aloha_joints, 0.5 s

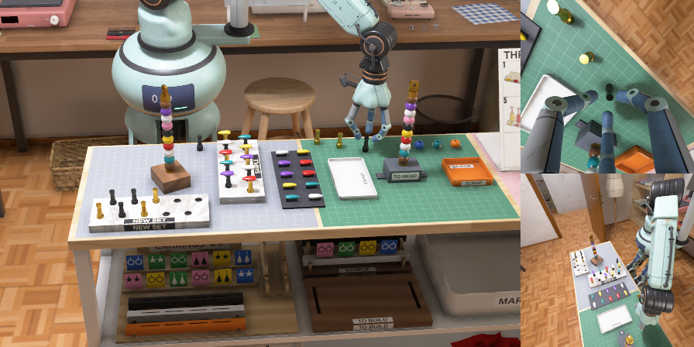R joints -54 55 70 -8 52 -42, 347 510 57, 0 -1 -100, -18 98 -1, 32, tips 0 -24 146, 21 12 147, -20 12 146. Torso joints 287. Base. Camera 1926 93 965, -84 8 -54, 8 100 1
[-0.946, 0.953, 1.224, -0.137, 0.910, -0.727, 0.22, 0.000, -0.024, 0.146, 0.021, 0.012, 0.147, -0.020, 0.012, 0.146, 0.287, 0.000, 0.000, 0.000]

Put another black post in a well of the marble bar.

[-0.943, 0.981, 1.224, -0.137, 0.877, -0.727, 0.22, 0.000, -0.024, 0.146, 0.021, 0.012, 0.147, -0.020, 0.012, 0.146, 0.287, 0.000, 0.000, 0.000]
